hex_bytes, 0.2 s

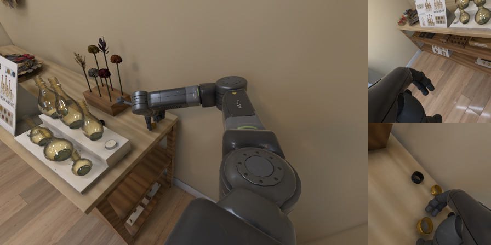R -113 515 546, 0 100 0, 26 0 97, 51, tips 15 14 124, 24 80 126, 6 80 126, -10 40 66, -22 39 59. L -519 257 -180, 0 100 1, 57 0 -82, 44, tips 15 -17 124, 24 -77 125, 6 -76 125, -10 -40 66, -21 -39 59. Base. Head -57 40. Camera 1335, 5 67 74, 100 -8 0

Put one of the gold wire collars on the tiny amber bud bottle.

8008067FA8017FB7E57758008008008008008008008008008008008008008008008008008008008008008A2800800800800800800800800800800800800800800800800800800800800
